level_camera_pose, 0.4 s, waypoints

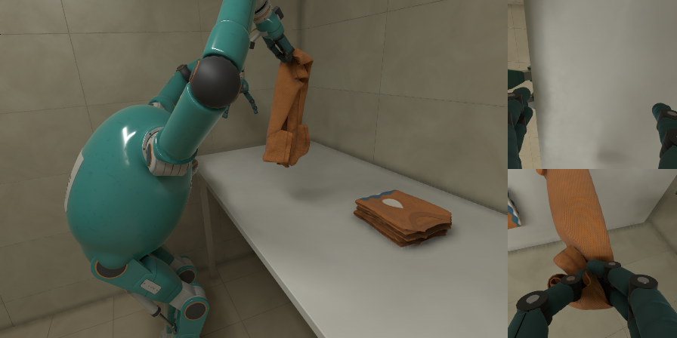R 95 -7 922, 46 67 58, -52 -33 79, 0, tips 0 -9 146, 12 2 146, -12 4 148. L -71 219 1343, 0 100 0, 92 0 40, 126, tips 0 75 145, 12 -74 147, -12 -74 147. Base. Camera 490, -2 34 94, 100 5 0
R524498481546567558448467579000t500500500i500500500m500500500 L482555586500600500592500540126t500500500i500500500m500500500 B500500500

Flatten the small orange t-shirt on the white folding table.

R518506481546564562473444578001t500526485i500481489m500478488
